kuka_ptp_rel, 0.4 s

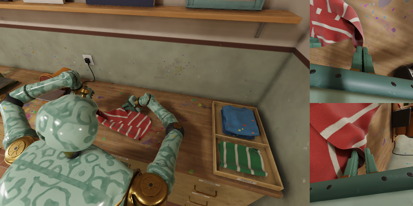R joints 89 9 -81 61 -75 56 -163, 607 120 33, -1 84 -54, -1 54 84, 16. L joints 119 64 -89 117 132 -109 -81, 488 278 133, 18 -8 -98, -16 98 -11, 2. Torso joints 220. Base. Camera -9 -299 738, 70 23 -68, 30 -95 -1

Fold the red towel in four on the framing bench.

R: PTP_REL {A1 -0.11, A2 -0.02, A3 -0.03, A4 0.03, A5 -0.02, A6 -0.09, A7 0.03}
R: GRIP(1.2)
L: GRIP(0.0)
